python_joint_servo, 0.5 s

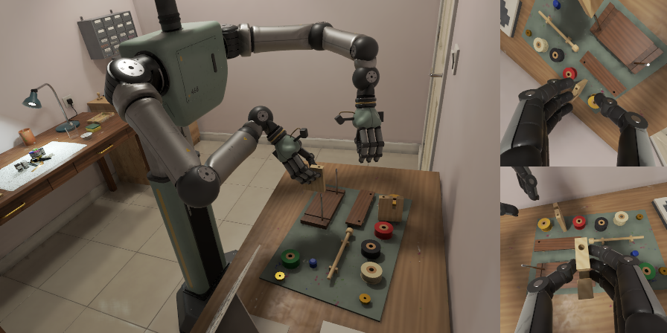R joints 54 24 -99 123 45 -101 145, 483 -4 197, 68 0 -74, 0 -100 -1, 11, tips 0 -15 144, 23 13 146, 0 13 146, -23 13 147. L joints 84 35 -86 86 -71 2 87, 612 108 219, 10 -33 -94, -58 75 -33, 32, tips 0 26 145, 23 -24 146, 0 -24 146, -23 -24 146. Torso joints 832. Base. Camera 814 -811 762, -49 71 -51, 86 49 -15
right.servo_j([0.949, 0.413, -1.731, 2.152, 0.782, -1.765, 2.527])
right.gripper.move(0.011)
right.move_thumb(0.000, -0.015, 0.144)
right.move_index(0.023, 0.013, 0.146)
right.move_middle(0.000, 0.013, 0.146)
right.move_ring(-0.023, 0.013, 0.147)
left.servo_j([1.460, 0.606, -1.502, 1.499, -1.238, 0.042, 1.516])
left.gripper.move(0.032)
left.move_thumb(0.000, 0.026, 0.145)
left.move_index(0.023, -0.024, 0.146)
left.move_middle(0.000, -0.024, 0.146)
left.move_ring(-0.023, -0.024, 0.146)
torso.move(0.832)
base.move(0.000, 0.000, 0.000)

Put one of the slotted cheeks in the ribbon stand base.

right.servo_j([0.949, 0.414, -1.730, 2.155, 0.782, -1.766, 2.526])
right.gripper.move(0.000)
right.move_thumb(0.000, -0.001, 0.138)
right.move_index(0.023, 0.006, 0.143)
right.move_middle(0.000, 0.005, 0.144)
right.move_ring(-0.023, 0.005, 0.144)
left.servo_j([1.511, 0.332, -1.684, 1.257, -1.256, -0.095, 1.286])
left.move_thumb(0.000, 0.025, 0.145)
left.move_index(0.023, -0.024, 0.147)
left.move_middle(0.000, -0.024, 0.147)
left.move_ring(-0.023, -0.024, 0.147)
